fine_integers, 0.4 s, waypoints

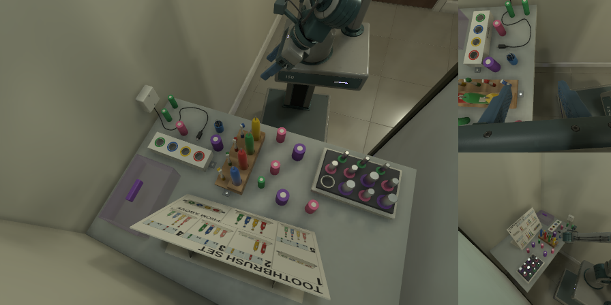R 381 -126 258, 1 -60 -80, -100 5 -5, 64. Camera 889 -54 775, -39 -20 -90, -24 96 -11
38129,-12571,25845,17995,-19271,6461,6361

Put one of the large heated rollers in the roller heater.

41795,-8916,22372,23375,-16120,5685,6361
